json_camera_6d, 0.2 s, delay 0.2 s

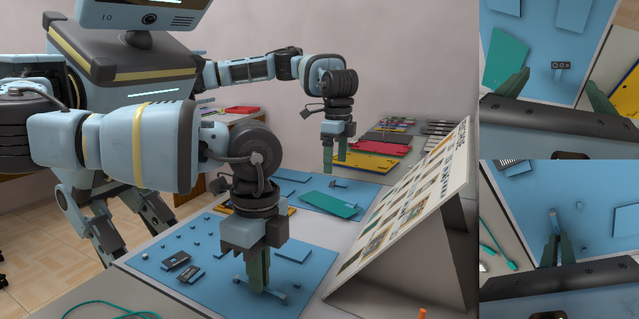R 30 184 471, 6 95 30, 58 -28 77, 8. L 258 9 835, 5 95 31, 58 -28 77, 100. Base. Camera 1098, -5 -95 -31
{"right": {"position": [0.030, 0.184, 0.471], "rotation": [-0.814, -0.130, 0.566, 0.578, -0.280, 0.766], "gripper": 0.008}, "left": {"position": [0.258, 0.009, 0.835], "rotation": [-0.815, -0.141, 0.561, 0.577, -0.276, 0.769], "gripper": 0.100}, "base": [0.000, 0.000, 0.000]}

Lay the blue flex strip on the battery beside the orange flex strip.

{"right": {"position": [0.027, 0.158, 0.512], "rotation": [-0.814, -0.131, 0.566, 0.578, -0.280, 0.766], "gripper": 0.007}, "left": {"position": [0.258, 0.009, 0.835], "rotation": [-0.815, -0.140, 0.562, 0.577, -0.276, 0.769], "gripper": 0.100}, "base": [0.000, 0.000, 0.000]}
